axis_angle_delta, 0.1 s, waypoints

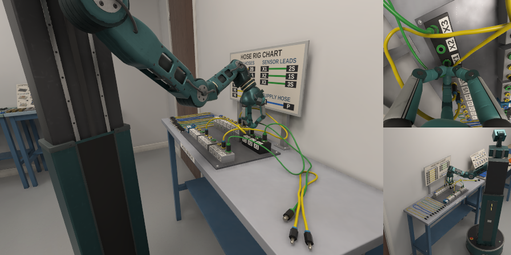R 176 543 976, 1 4 -100, -98 -17 -2, 0, tips 0 -9 151, 4 2 149, -7 4 150. Base. Camera 510 -223 1230, -63 71 -30, 76 65 -6

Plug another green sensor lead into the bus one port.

position: 0.0 -0.3 -1.5; rotation: -0.91 -0.37 -0.17 1.0; gripper: 0.8; thumb: 0.0 1.7 -1.0; index: -1.7 -1.0 -1.3; middle: 2.0 -1.1 -1.4
base: 0.0 0.0 0.0
